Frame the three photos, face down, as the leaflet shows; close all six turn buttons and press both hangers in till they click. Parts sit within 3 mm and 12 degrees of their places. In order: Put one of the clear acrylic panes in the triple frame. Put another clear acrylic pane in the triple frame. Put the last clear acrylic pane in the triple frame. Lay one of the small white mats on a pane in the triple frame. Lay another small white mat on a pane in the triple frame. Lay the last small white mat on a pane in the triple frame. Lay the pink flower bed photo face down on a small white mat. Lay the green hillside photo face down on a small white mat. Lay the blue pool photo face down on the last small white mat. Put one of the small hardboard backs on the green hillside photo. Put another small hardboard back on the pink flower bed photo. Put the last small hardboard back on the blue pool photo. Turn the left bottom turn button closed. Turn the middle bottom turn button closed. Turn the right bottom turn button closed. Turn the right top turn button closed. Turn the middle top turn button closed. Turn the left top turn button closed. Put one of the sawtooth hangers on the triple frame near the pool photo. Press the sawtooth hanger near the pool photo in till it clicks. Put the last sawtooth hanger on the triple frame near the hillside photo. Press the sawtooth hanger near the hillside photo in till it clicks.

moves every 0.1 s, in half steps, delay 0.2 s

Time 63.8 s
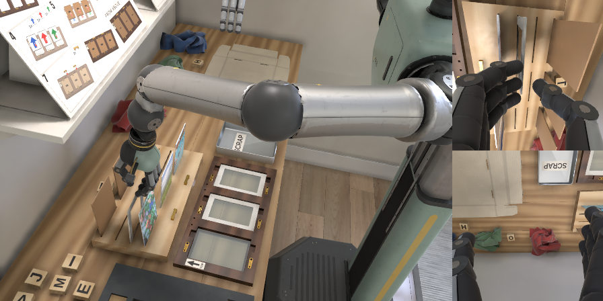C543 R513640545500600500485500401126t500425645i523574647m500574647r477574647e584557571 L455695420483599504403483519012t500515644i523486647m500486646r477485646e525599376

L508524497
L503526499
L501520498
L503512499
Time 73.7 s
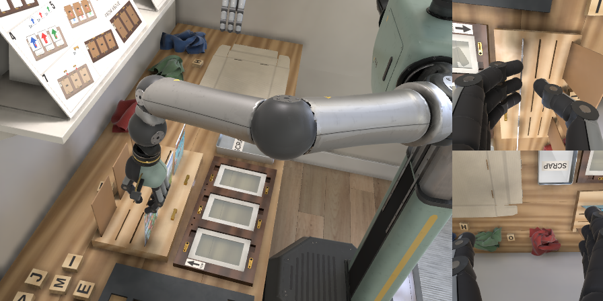C543 R513640545500600500485500401126t500425645i523574647m500574647r477574647e584557571 L463696407492600502402491519013t500516645i523486646m500486646r477486647e528600367

L506526501
L502522501
L502512501
L502504501
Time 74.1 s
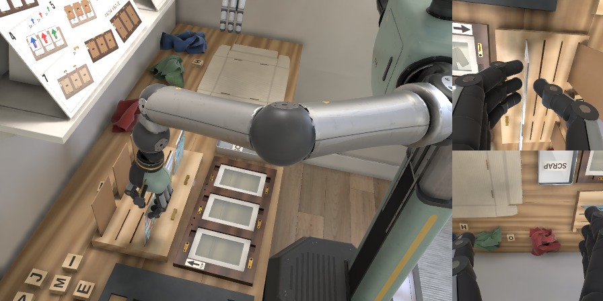C543 R513640544500600500485500401126t500425645i523574647m500574647r477574647e584557571 L464701407492600502402491519013t500516645i523486646m500486646r477486647e528603366

hold
hold
hold
hold
L503498499t500499500i500501500m500501500r500503499
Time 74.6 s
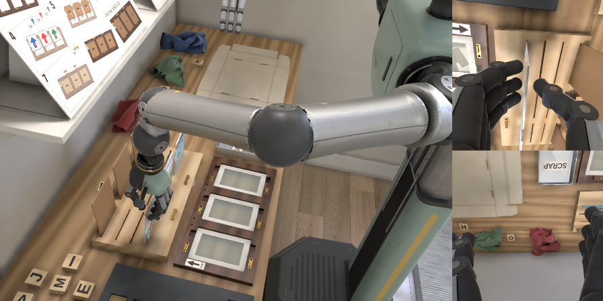C543 R513640545500600500485500401126t500425645i523574647m500574647r477574647e584557571 L464702407491600502402491519013t500516645i523486646m500486646r477486647e528604366

Lt500495500i500504500m500504500r500506499
hold
Li500504500m500504500r500505500
Lt500495500i500504500m500504500r500504500
Lt500495500i500504500m500504500r500504500
Li500504500m500504500r500504500
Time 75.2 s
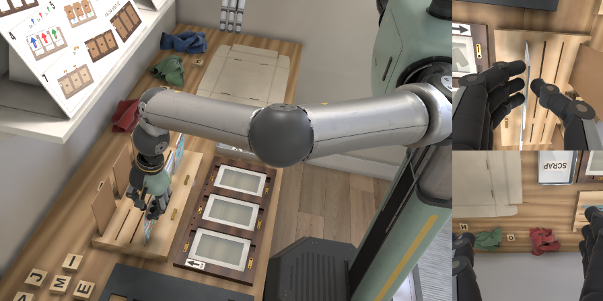C543 R513640545500600500485500401126t500425645i523574647m500574647r477574647e584557571 L464702407491600502402491519005t500512645i523489646m500489646r477491646e528604366

Lt500501500i500504500m500505500r500500499
Lt500497498i500501499m500501499r500502499
Lt500491496i500503498m500503498r500504498
Lt500485493i500504497m500504497r500507497
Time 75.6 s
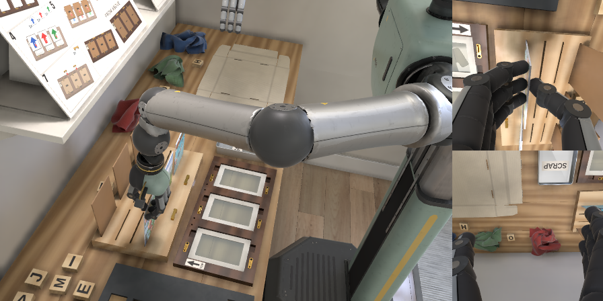C543 R513640545500600500485500401126t500425645i523574647m500574647r477574647e584557571 L464702407491600502402491519000t500511645i523493647m500493647r477493647e528604366

Lt500485493i500506498m500506498r500508497
L503496499i500506498m500506498
L503490499
L504482500500498500500m500506497
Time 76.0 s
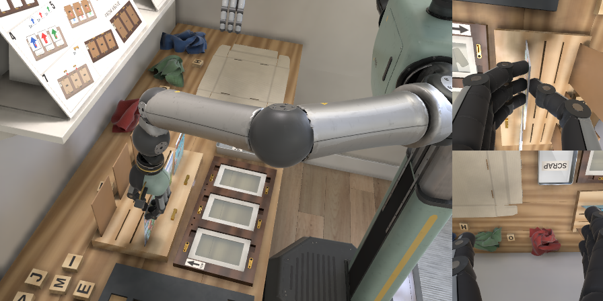C543 R513640545500600500485500401126t500425645i523574647m500574647r477574647e584557571 L464702407492600502402491519000t500508644i523493646m500493646r477493646e528604366

L512468499498494499500
L521454497499488497500
L544448506500468496500e509476487
L567456517500444496500e511466487
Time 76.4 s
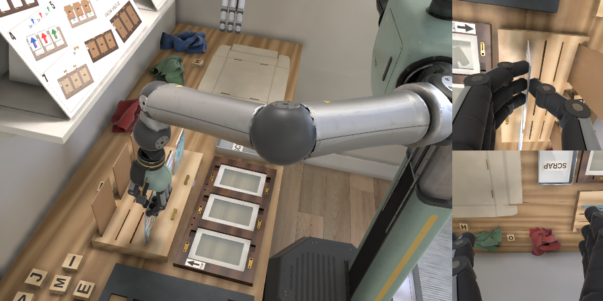C543 R513640545500600500485500401126t500425645i523574647m500574647r477574647e584557571 L466696407492600501401492515000t500508644i523493646m500493646r477493646e529601365

L582472538498424499500e507474495
L590488553497414501500
L586496560498414504500
L582498560497414505500e486500529
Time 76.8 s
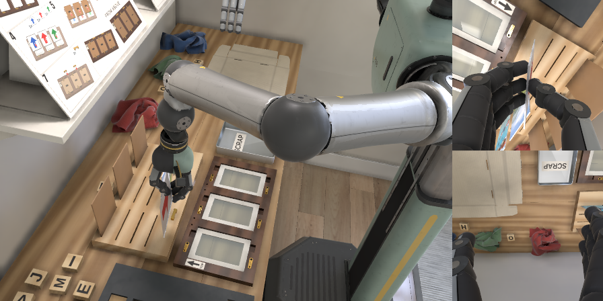C543 R514640544500600500485500401126t500425645i523574647m500574647r477574647e584557571 L480690412494600498404493472000t500508644i523493646m500493646r477494646e531596362

L578500558496414503500e482484545
L575500557496412503500e482474556
L568500551496408503500e485460566
L562498546497404501500e492442572
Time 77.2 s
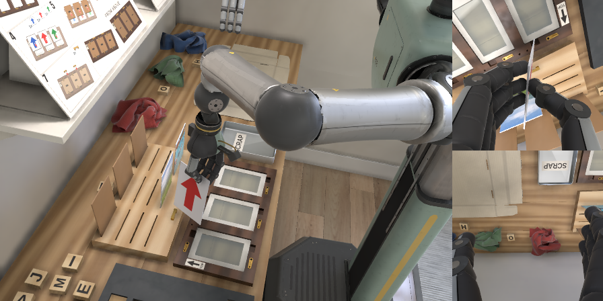C543 R513640545500600500485500401126t500425645i523574647m500574647r477574647e584557571 L499690427494599491447489416000t500508644i523493646m500493646r477494646e528593370

L556498541497400501500e493458564
L552498539496398500500e494474553
L551502536496400498500e492496543
L544504537495404497500e490508538
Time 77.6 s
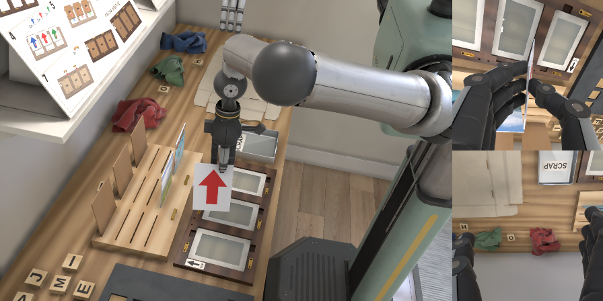C543 R514640545500600500485500401126t500425645i523574647m500574647r477574647e584557571 L512690436502599486517486402000t500508644i523493646m500493646r477494646e527584383

L536514535488410492500e489512550
L516526530481426484500e485526571
L502534528478442476500t500488494i500506497r500509496e484542579
L495532520482462478500e490532571
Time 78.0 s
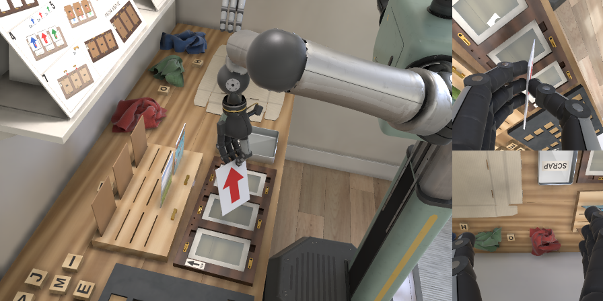C543 R514640545500600500485500401126t500425645i523574647m500574647r477574647e584557571 L519693444518597483571475434000t500508644i523493646m500493646r477494646e524587394

L493522510489478486500e497516556
L497508501496492494500
hold
hold
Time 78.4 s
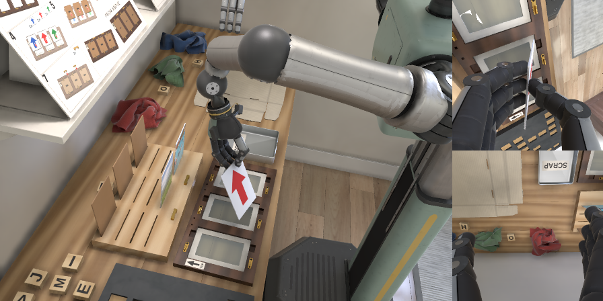C543 R513640545500600500485500401126t500425645i523574647m500574647r477574647e584557571 L518698447533592479578461451000t500508644i523493646m500493646r477494646e523591405

hold
hold
hold
L502498496
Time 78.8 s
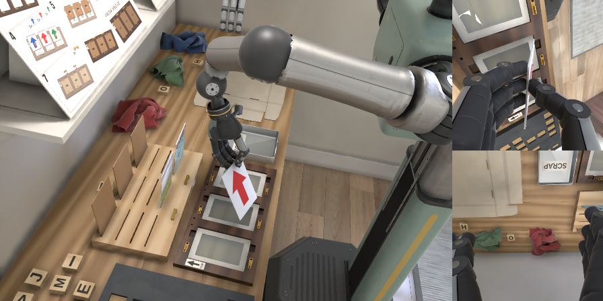C543 R513640545500600500485500401126t500425645i523574647m500574647r477574647e584557571 L518698447533592480578461451000t500508644i523493646m500493646r477494646e523591405

hold
L502500496
hold
hold
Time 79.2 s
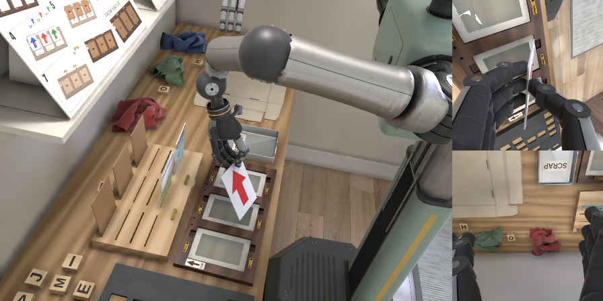C543 R513640545500600500485500401126t500425645i523574647m500574647r477574647e584557571 L518698447533592480578461451000t500508644i523493646m500493646r477494646e523591405

L504506497500502500500
L505516498500504500500
L507526499499504502500
L507528499
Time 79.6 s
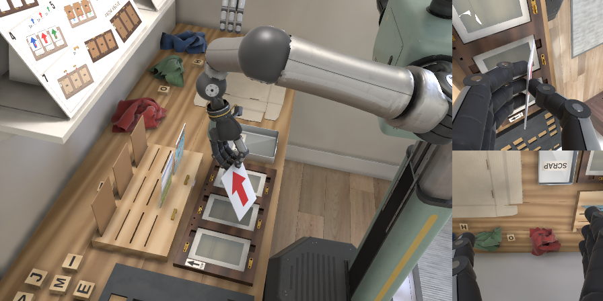C543 R513640545500600500485500401126t500425645i523574647m500574647r477574647e584557571 L518700447533592479577461450000t500508644i523493646m500493646r477494646e523592405

L505524494500496500500
L503516490501490498500
L499510484499478497500
L499504479499470497500
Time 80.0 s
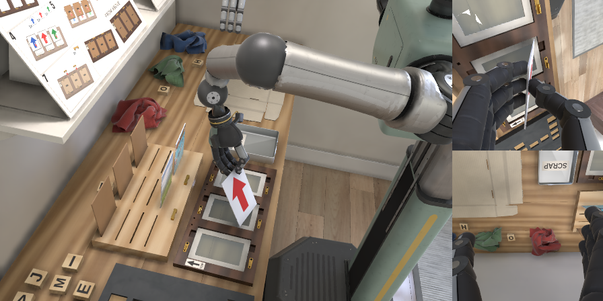C543 R513640545500600500485500401126t500425645i523574647m500574647r477574647e584557571 L519705446534592480578461452000t500508644i523493646m500493646r477494646e522596405

L497502479499468497500
L498502481499470497500
L498502486499478497500
L500502491498488499500
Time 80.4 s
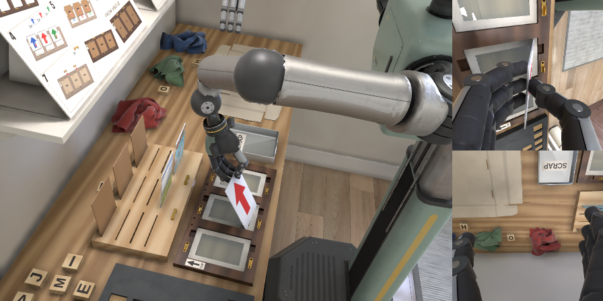C543 R513640545500600500485500401126t500425645i523574647m500574647r477574647e584557571 L518706442539591487586459471000t500508644i523493646m500493646r477494646e521600397

L502500496500494500500
L504500497
hold
hold
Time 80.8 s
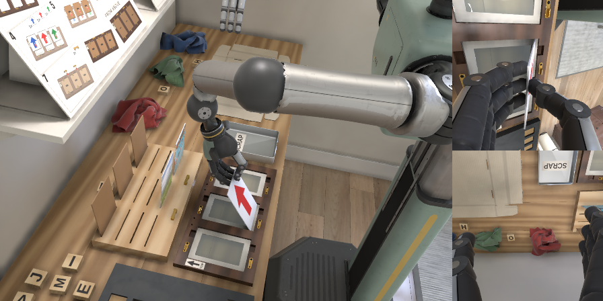C543 R513640545500600500485500401126t500425645i523574647m500574647r477574647e584557571 L518707441541591490588458476000t500508644i523493646m500493646r477494646e521601395

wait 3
L504498500
hold
hold
Li500507497m500505498r500510495
L501500498t500491496i500505498m500504498r500507496e500496509
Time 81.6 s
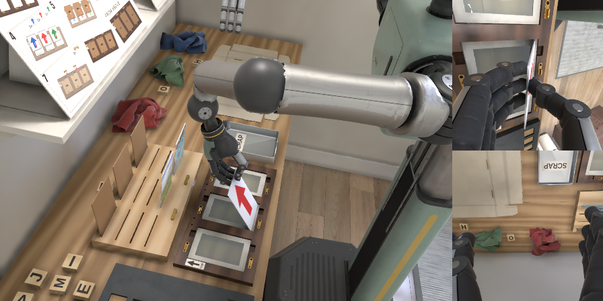C543 R513640545500600500485500401126t500425645i523574647m500574647r477574647e584557571 L518707441541591490588458476000t500508644i523493646m500493646r477494646e521601395

L498504499500498500500t500497499i500502500m500501500r500502499
L496512500499496502500t500501500i500499500m500499500r500499500
L487526503500496504500
L479538506501498507500t500501500m500499500r500499500
L475550506504498511500t500501500i500499500
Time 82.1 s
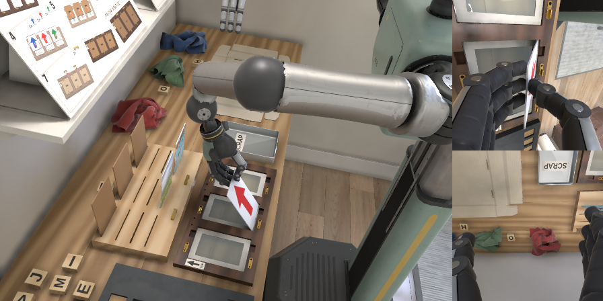C543 R513640545500600500485500401126t500425645i523574647m500574647r477574647e584557571 L517709442540591490588459478000t500509645i523492646m500492646r477492646e521602396

L473558505505500513500t500503500i500497500m500497500r500497500e496550503
L479562503503500513500t500508500i500492500m500492500r500492500
L483562503503500513500t500513500i500487500m500488500r500487500e500556504
L485552504502500510500t500516500i500488500m500488500r500487500e505550504
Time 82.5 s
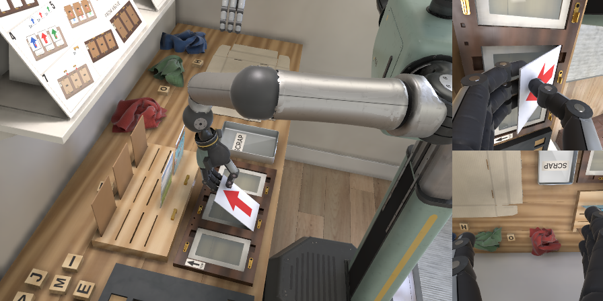C543 R513640545500600500485500401126t500425645i523574647m500574647r477574647e584557571 L511720443534594492591466478004t500511645i523489646m500490647r477490647e521611398

L486540502t500509500i500493500m500493500r500492500
L480522504501500503500t500504500r500497500
L479508506
L483500503
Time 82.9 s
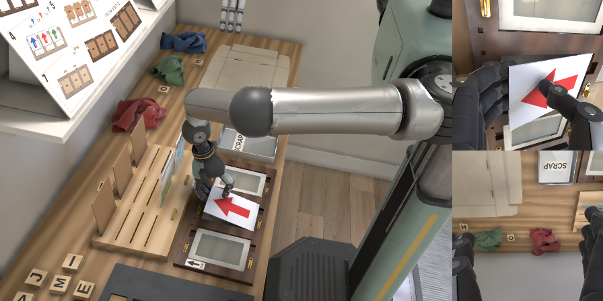C543 R513640545500600500485500401126t500425645i523574647m500574647r477574647e584557571 L507731444529595493593470478028t500524645i523478646m500478647r477478647e521619400

L488498501
hold
hold
hold
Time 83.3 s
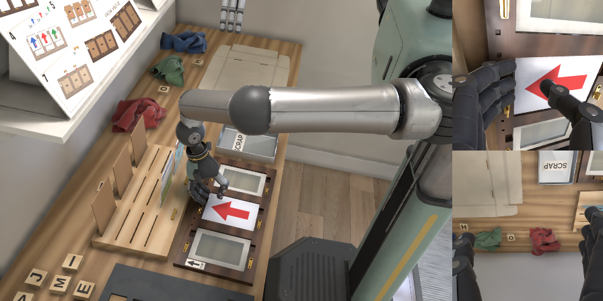C543 R513640545500600500485500401126t500425645i523574647m500574647r477574647e584557571 L503731445528596493593471478028t500524645i523478646m500478646r477478647e521619402

L501482498500510500500t500497500i500503500m500503500r500504500
L501462498502522501500t500495500i500504500m500505500r500505500
L497440496501540503500i500504500r500505500
L495430493503556504500t500495500i500504500m500505500r500505500
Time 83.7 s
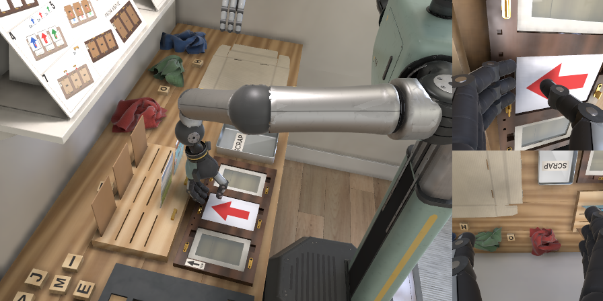C543 R513640545500600500485500401126t500425645i523574647m500574647r477574647e584557571 L503729445528596492592471473027t500523645i523479646m500479646r477479647e521616402

L487434494503568504500t500495500i500504500r500504500e502436523
L484446492503574504500t500496499i500502500r500502499e505438527
L480454495503576504500t500499500r500501500e507442526
L477460493504576502500t500499500r500501500e507454517
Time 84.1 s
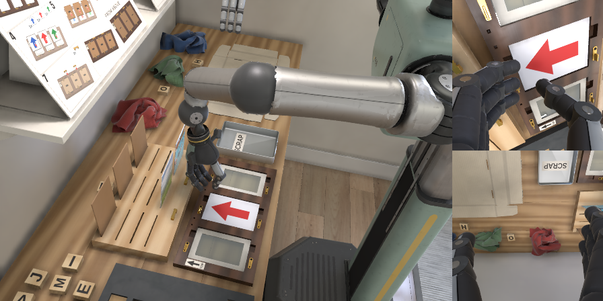C543 R514640545500600500485500401126t500425645i523574647m500574647r477574647e584556571 L500715444520597483572474436016t500518645i523484646m500484646r477484647e521602405

L478460491504578502500t500494498i500503499m500503499r500504499e504470500
L478460491505578503500t500500501i500501500m500501500r500501500
L478460489506576501500t500497500i500501500m500502500r500502500
L478458491504578500500t500502501m500499501r500498501e507468477
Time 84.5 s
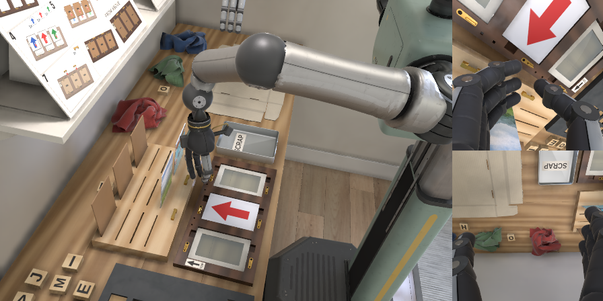C543 R513640545500600500485500401126t500425645i523574647m500574647r477574647e584556571 L495707443506597478526478406012t500515644i523485646m500486646r477486646e523593405

L478458491505578498500e504480469
L478460491505578498500m500499500r500499500e505484462
L478462491505576498500e508478466
L478464491504576497500e507486463
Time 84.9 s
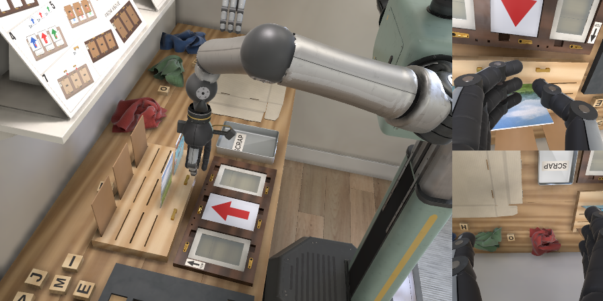C543 R514640545500600500485500401126t500425645i523574647m500574647r477574647e584556571 L490699441496598482476481405012t500515645i523485646m500486647r477486647e524588400

L476470490504578495500e505492467
L475480492504578495500e502502468
L473488491503578495500e502506474
L473496491503576495500e500508482
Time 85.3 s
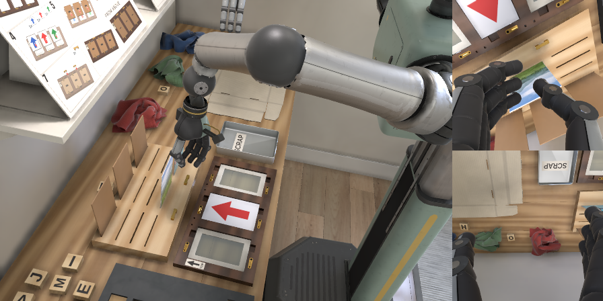C543 R513640545500600500485500401126t500425645i523574647m500574647r477574647e584557571 L484691440489599491423486438013t500516645i523485646m500485646r477486647e526584389

L472500493502576496500e498514486
L471502495502574496500e495516496
L469510496500562496500e493518510
L467516499499546497500e489530517
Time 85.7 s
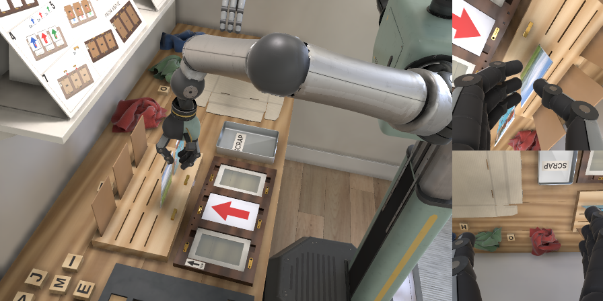C543 R513640545500600500485500401126t500425645i523574647m500574647r477574647e584557571 L477691439489599499401489490013t500516645i523485646m500485646r477486647e525586386

L472518502501526498500
L479514503500510500500
L490506502
L500502500
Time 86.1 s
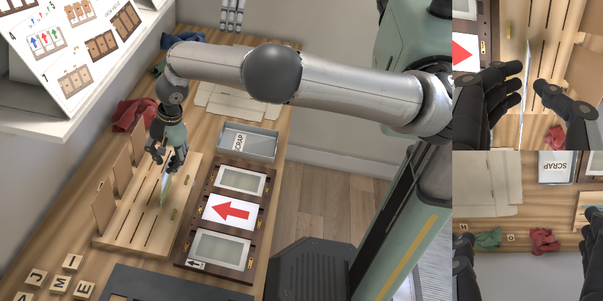C543 R513640545500600500485500401126t500425645i523574647m500574647r477574647e584557571 L470694439492600502402492518013t500516645i523485646m500485646r477486647e524591389

hold
hold
L508506497502502501500
L512516499503502499500
